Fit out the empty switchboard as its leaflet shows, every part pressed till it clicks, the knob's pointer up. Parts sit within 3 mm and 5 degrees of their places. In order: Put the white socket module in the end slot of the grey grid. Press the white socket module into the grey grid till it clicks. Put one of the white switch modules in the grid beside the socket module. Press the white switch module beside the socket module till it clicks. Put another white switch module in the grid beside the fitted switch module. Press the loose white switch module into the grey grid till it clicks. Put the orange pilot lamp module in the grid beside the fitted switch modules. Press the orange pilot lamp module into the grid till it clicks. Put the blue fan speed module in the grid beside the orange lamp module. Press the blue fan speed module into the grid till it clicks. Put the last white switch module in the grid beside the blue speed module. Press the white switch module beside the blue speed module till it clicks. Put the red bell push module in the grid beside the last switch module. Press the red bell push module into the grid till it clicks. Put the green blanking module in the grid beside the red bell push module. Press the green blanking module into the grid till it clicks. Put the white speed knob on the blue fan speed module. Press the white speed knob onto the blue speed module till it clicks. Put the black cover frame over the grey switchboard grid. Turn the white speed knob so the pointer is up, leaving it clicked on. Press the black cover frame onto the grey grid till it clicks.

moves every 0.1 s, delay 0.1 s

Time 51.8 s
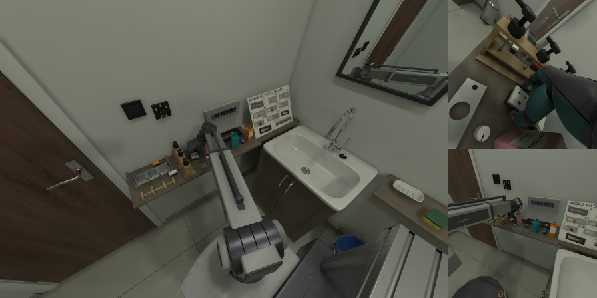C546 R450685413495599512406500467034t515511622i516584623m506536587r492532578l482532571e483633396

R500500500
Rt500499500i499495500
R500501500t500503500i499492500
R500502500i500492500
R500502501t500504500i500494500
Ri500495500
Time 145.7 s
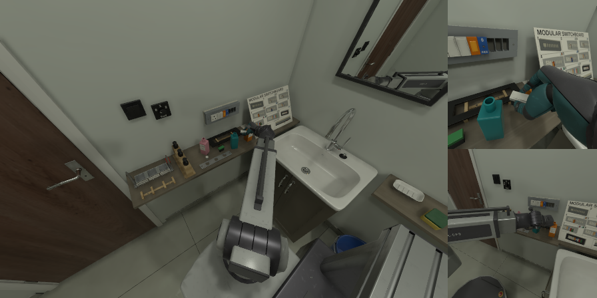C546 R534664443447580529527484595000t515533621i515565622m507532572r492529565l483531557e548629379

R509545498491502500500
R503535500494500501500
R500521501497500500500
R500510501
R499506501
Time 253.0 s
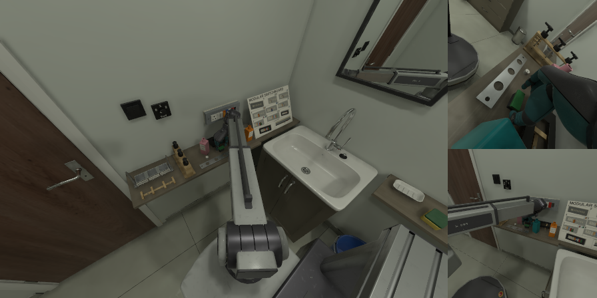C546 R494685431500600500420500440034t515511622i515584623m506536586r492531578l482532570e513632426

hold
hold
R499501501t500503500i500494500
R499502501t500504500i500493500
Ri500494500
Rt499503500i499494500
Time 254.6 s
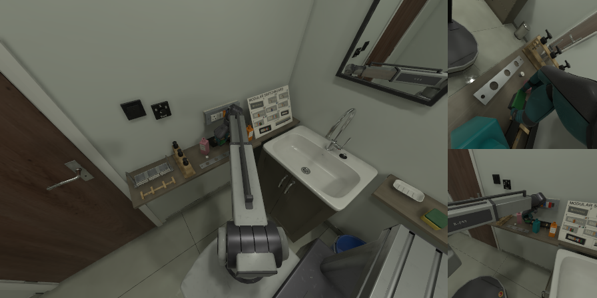C546 R495672432495598518423508437021t515517622i515571623m506534581r492530574l483531565e515619418

R507477504518493504500i503479495m500499496r500499496l501499496
R508480505518493503500m500499496r500499496l501500497
R508483505517493502500m500499496r500499496
R508485505517492502500m500499496r500499496l500501499
R508487506518492502500
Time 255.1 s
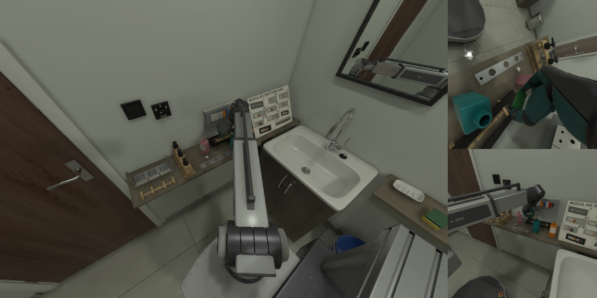C546 R499659435485587547431525432020t515517622i515571623m507532575r492528568l484530559e521609408

R509488506518492501500m500500497r499500497l500501499
R509490506518492500500
R509491507517492499500
R509492508517492498500m500500498r500501498l500500499
R510492508518492498500
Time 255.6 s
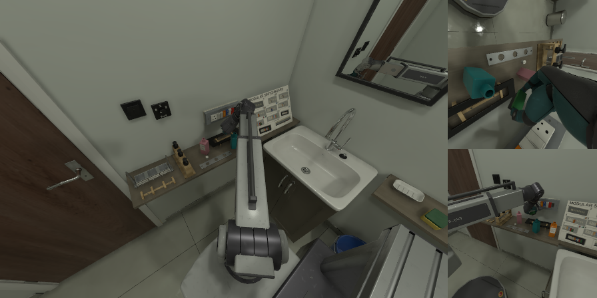C546 R503652439475568569441546434020t515517622i515571623m507532571r492528566l483531557e526606399

R510493508518492498500
R510494508517492497500
R510495509517492495500
R511495510517493495500
R511495510517493494500
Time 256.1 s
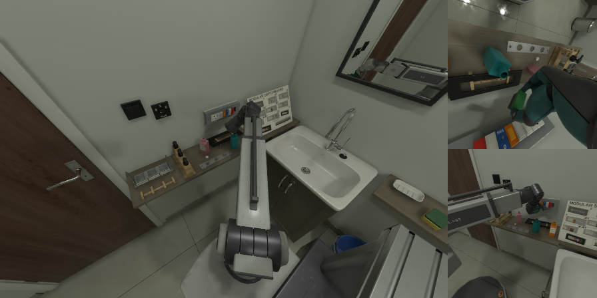C546 R509647444467545583453569444020t515517622i515571623m507532569r492529564l483531556e531606393

R512495511517493494500
R513496512517493493500
R513496513516493492500
R513496514516493491500
R514497516516494491500
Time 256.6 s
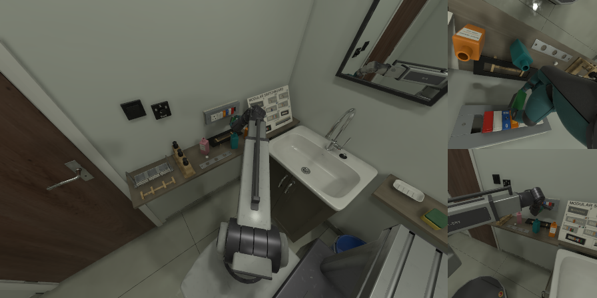C546 R515644450459522588469588463020t515517622i515571623m507532569r492529564l483531556e536609391

R515498517516495491500
R515498519515495490500
R516498523515494489500
R515498526514494489500
R508499524511496491500
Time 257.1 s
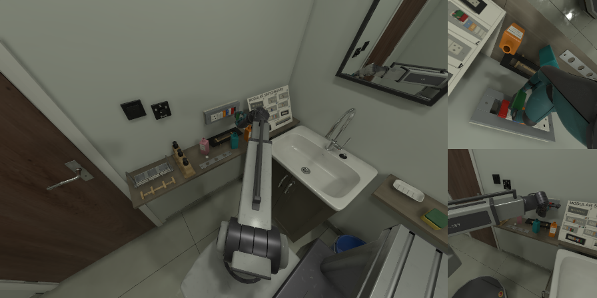C546 R524642459451505587489599488020t515517622i515571623m507532569r492529564l483531556e541613394

R500500520508497493500
R496500514504498496500
R496500509
R496500506
R496500505
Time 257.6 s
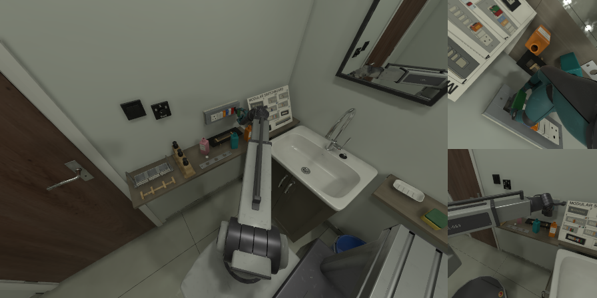C546 R525642469446501584500600500020t515517622i515571623m507532569r492529564l483531556e542614400

R497500504
R497500503t501522495r500500498
hold
hold
hold
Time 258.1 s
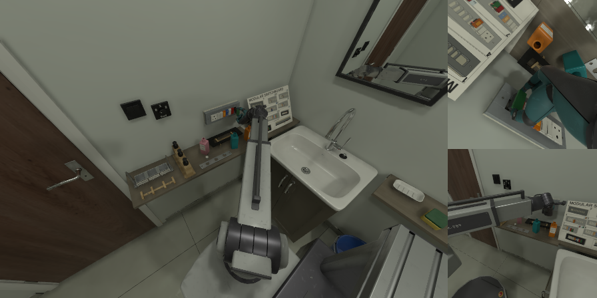C546 R524642470446501584500600500020t514517622i515571623m507532569r492529564l483531556e541614402

R498501503500500501500
R497501505
R496501506
R496500505
R497500503
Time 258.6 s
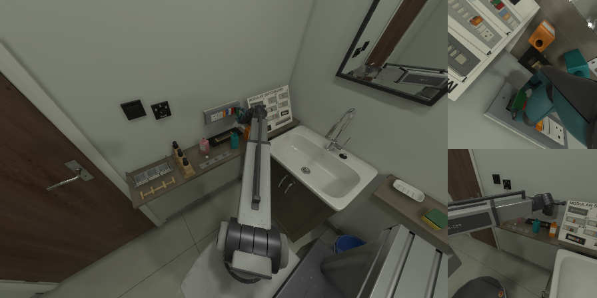C546 R523642472446500584499600500020t514517622i515571623m507532569r492529564l483531556e541615403

R498500502
hold
hold
hold
R500500502499496499500
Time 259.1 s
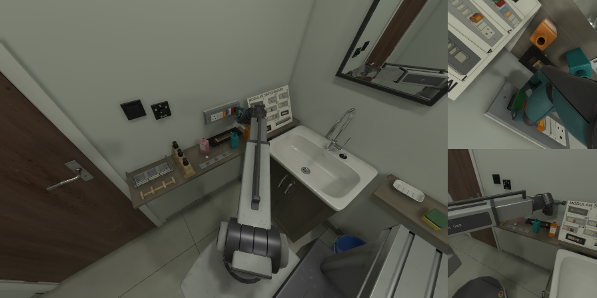C546 R522642473446500584499600500020t514517622i515571623m507532569r492529564l483531556e540615404

R500499503498492498500
R500500503498494498500
R498501502
hold
R497501501
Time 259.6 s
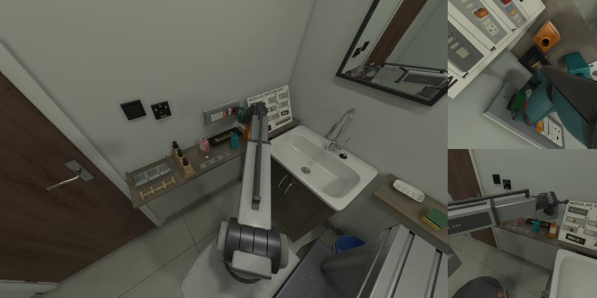C546 R522642473440503580502600497020t514517622i515571623m507532569r492529564l483531556e543614407

R498500502
R498500503
R498500503
R497500503
R497500504
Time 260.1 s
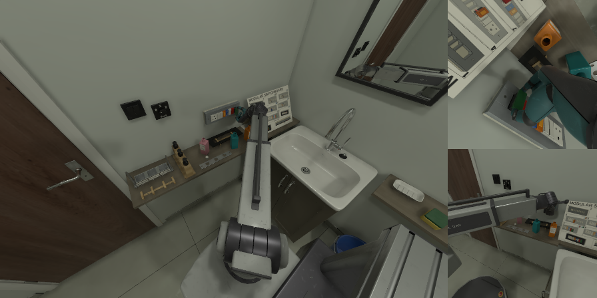C546 R522642474440503580502600498020t514517622i515571623m507532569r492529564l483531556e542614408

R496500505
hold
hold
hold
R495500504
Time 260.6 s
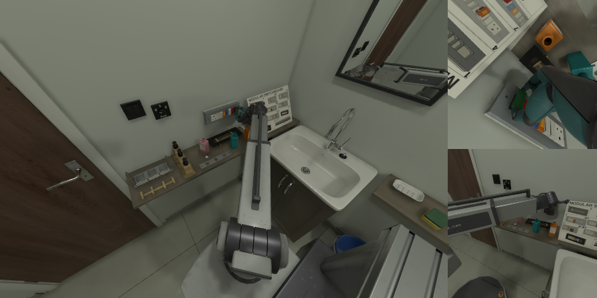C546 R522642475440503580501600498020t514517622i515571623m507532569r492529564l483531556e542614409

R494500505
R493500505
R492500505
hold
hold
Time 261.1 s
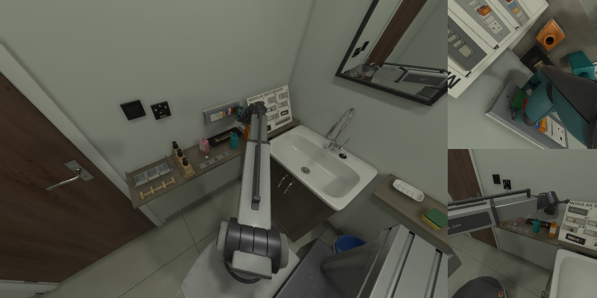C546 R521642476440503580502600498019t515517622i515570623m507532569r492529564l483531556e541614410

hold
hold
R497500503
R496500505t501515497i503485497r500500499
Rt500505499i501495499r500500499
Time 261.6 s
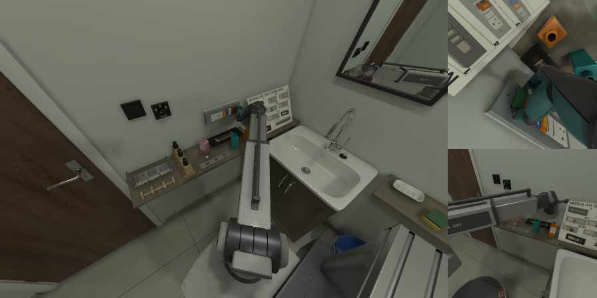C546 R520642477440503580502600497017t514519622i515569623m507532569r492529564l483531556e541614410

R496500503t500499500i500501500r499500500
Rr499500500
Rt500499500i499501500r500500499
Rt500498500r501500500
Rt500496500i500502500
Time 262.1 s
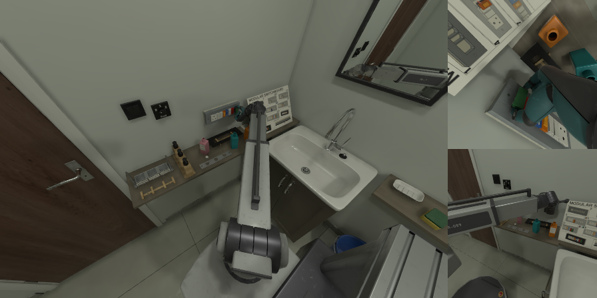C546 R520642477440503580501600498019t515518621i515571623m507532569r492528564l483531556e541614411

Rt500491501i500509500m500500504r500500503l500500504
Rt500491501i500510500m500501506r499500503l500500508
Rt500490501m500503512r499501509l500500506
R498499501t500490501m500503512r499501506l500501508
R502499495m500503509l500501506
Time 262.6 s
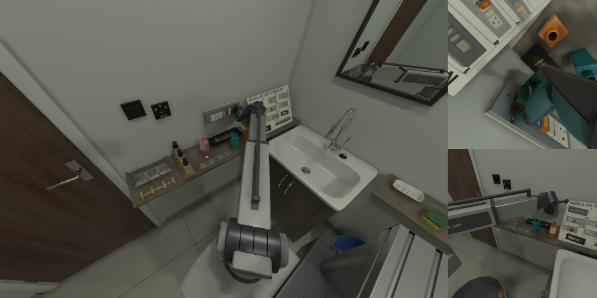C546 R520642477440503580501600498030t515513621i515582623m507534579r492529571l482531563e541614411

R507500489t500493501m500501503r500501503l500502504
R508503488t500501500m499501503r500501503l500501502
R504507492t500506500r500501503l500501502
R500516496l500501502
R498523499t500504500r500501502
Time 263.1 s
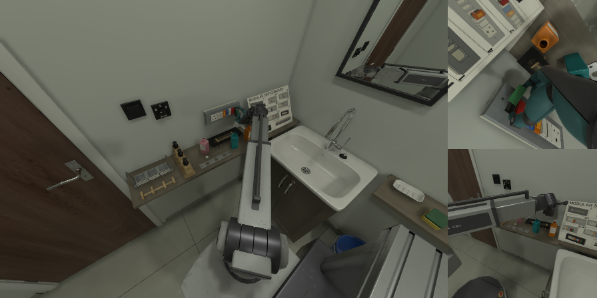C546 R523644472440503580501600498034t515510622i515582623m506536586r492531577l482532568e543615407

R496517503l500500502
R495506507
R493501509
R492500511
R493500510
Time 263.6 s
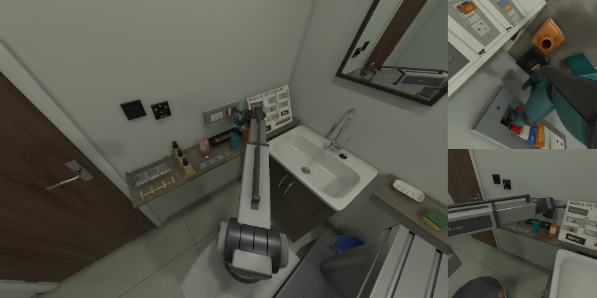C546 R520650475440503580502600498031t515513622i515582623m506536586r492531578l482532570e541620408

R495500508
R497500504
R498500502
hold
hold
R507500488i500501500
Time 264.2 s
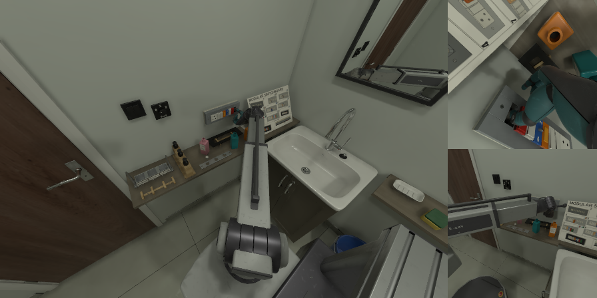C546 R519650478440503580502600497031t515513622i515582623m506536586r492531578l482532570e540620412

R513499476499499500500t500499500i500502500
R505496464497497498500
R490493458495494495500
R478491457493493493500t500499500
R471491459491492493500
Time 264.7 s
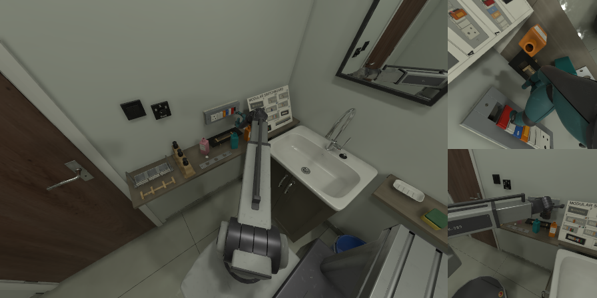C546 R520648464437508578505600494033t515512622i515584623m506536586r492531578l482532570e541617400

R467491461491491493500
R465492463492491493500
R463492464492492493500
R461492465493493494500
R460493466494494495500
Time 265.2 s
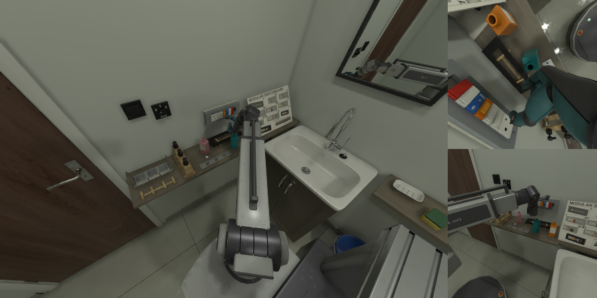C546 R504645442430527566519596481034t515511622i515584623m506536586r492531578l482532570e527607388

R461494468495495496500
R467495474496496498500
R476496482497497499500
R487498491
R494500497
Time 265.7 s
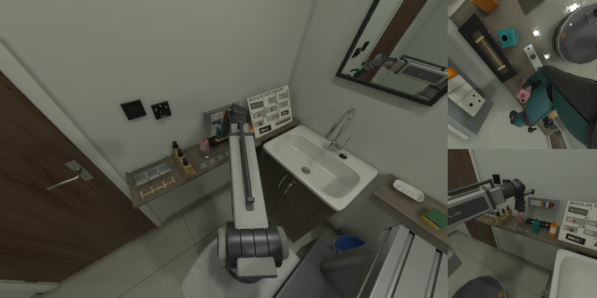C546 R486642427427536558527593476034t515511622i515584623m506536586r492531578l482532570e513602378

hold
hold
R512497508500502500500t500501500i500495500
R525494516501505501500t500505500i500494500
R531495523503507506500
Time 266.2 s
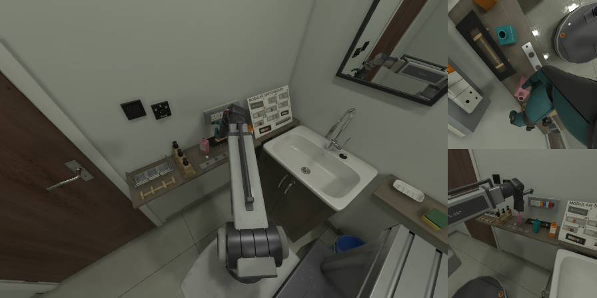C546 R487641427427536558527593475033t515511622i515583623m506536586r492531578l482532570e513601378

R531500527505509513500
R527504525508511520500
R521506520510513524500
R516507514510515526500t500497500i500498500
R513508512509517526500t500502499i500493500m500500499r500499498l501500499
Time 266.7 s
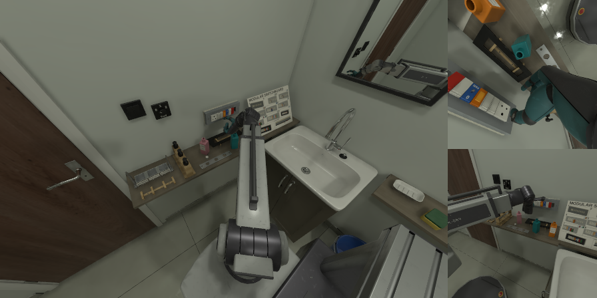C546 R502640440432510573497599483026t515516622i515579623m506536586r492531578l482532570e529609381

R511508510507519526500t500497500i500500501m500501500r499500500l501500500
R509507509505520525500t500501500
R507507509502521525500t500501500m500500501l500500501
R506507509500522525500
R505506508498522524500
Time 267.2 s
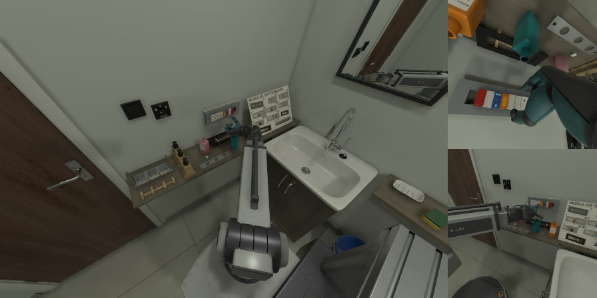C546 R509643446465476591450587503027t515515622i515578623m506537586r491531579l482532570e532627374

R504505508496522524500
R504505508495522524500
R504505508495522524500
R504506508495521524500
R504505508495521525500
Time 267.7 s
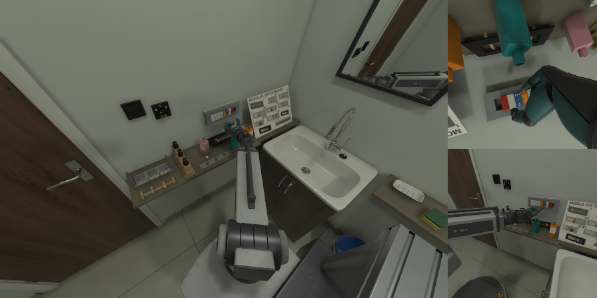C546 R514646451514478596423559525025t515517622i515578623m506536587r491531579l482532570e524634371

R503505509496521525500
R503505510497521525500
R504505510498521525500
R505505510500520525500
R505506510502520525500
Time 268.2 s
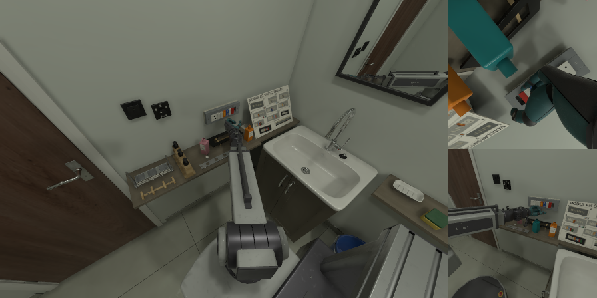C546 R519649455555500584419524553025t515517622i515578623m506536587r491531579l482532570e513635374

R505506511504521525500
R505507511505521524500
R507508512505521524500
R507509513505522523500
R508511514505523523500
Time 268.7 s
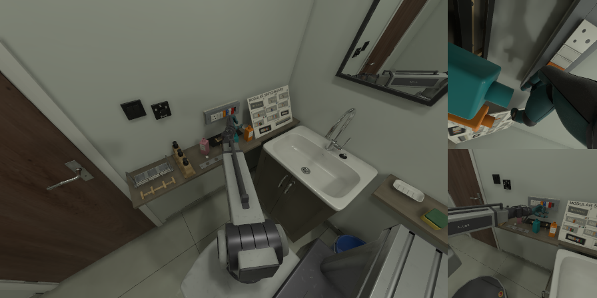C546 R524654459576526559442487580025t515517622i515578623m506536587r491531579l482532570e505637383

R509514515504523522500
R511517517503523522500
R513524521501524521500
R513529524498524519500
R511530523497518514500
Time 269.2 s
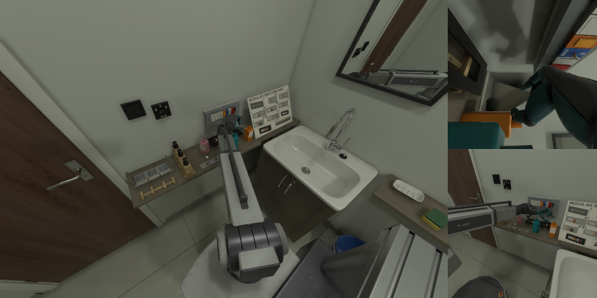C546 R531664467579555528490466594025t515517622i515578623m506536587r491531579l482532570e499639401

R507525519497511508500
R503515511498505504500
R500506504
hold
hold
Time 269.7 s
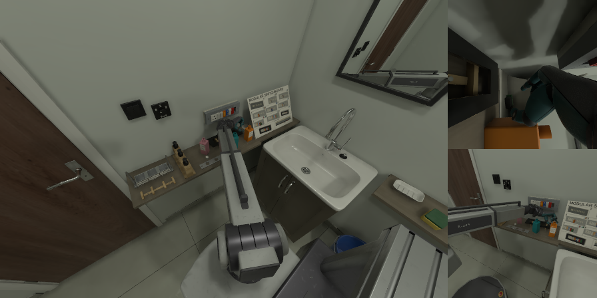C546 R534675474573567511513470595025t515517622i515578623m506536587r491531579l482532570e498643416

hold
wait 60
R504501505496497499500t500502501i500504500
R508503509493494497500t500504501i500502500
R511504511492492497500t500504500
R512504511491491497500t500504500
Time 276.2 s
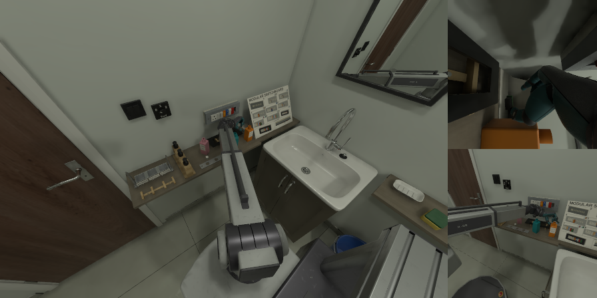C546 R536676475574566511508475597025t515518622i515580623m506536587r491531579l482532570e500643418

R512504511490491497500t500504500
R512504512490491497500
R512504512490491497500t500503500i500505500
R512504512491491497500t500504500
R512504511491492497500t500504500
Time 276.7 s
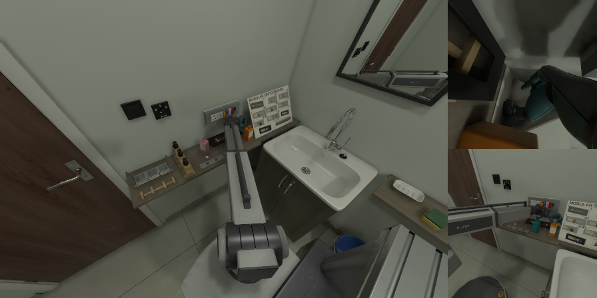C546 R542678481576564511491493599020t515524622i515581623m506536587r491531579l482532570e509641423

R513504509491493497500t500504500
R513505505492497497500t500504500
R514505501493501497500t500504500
R514505499494505497500t500504500
R513505497496507498500t499504500
